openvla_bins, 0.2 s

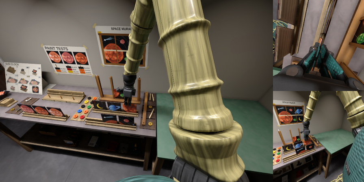R -67 91 801, -10 79 60, 14 -59 80, 7. Base. Head -38 37. Camera 661, 0 -80 -60

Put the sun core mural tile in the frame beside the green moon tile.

128 127 127 128 128 128 1 128 128 128 128 128
